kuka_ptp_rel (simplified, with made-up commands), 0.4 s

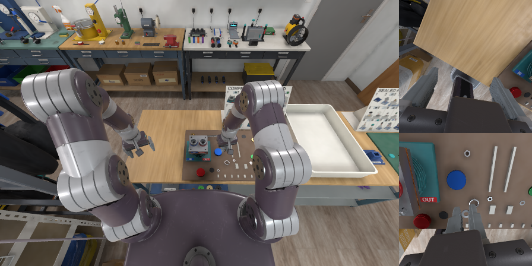R joints -8 31 28 103 -2 18 -1, 413 -140 128, 0 -1 -100, 20 -98 1, 15. L joints 18 16 20 121 0 22 4, 352 282 215, 1 0 -100, 37 -93 0, 94. Torso joints 849. Base. Head 0 55. Camera 15 1 854, 57 0 -82, 0 -100 0

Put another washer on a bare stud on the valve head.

R: PTP_REL {A1 -12.54, A2 0.11, A3 -3.26, A4 -3.73, A5 -0.35, A6 6.88, A7 1.94}
R: GRIP(11.2)
L: PTP_REL {A1 -0.03, A2 0.02, A3 -0.01, A4 -0.02, A5 -0.03, A6 0.02, A7 0.06}
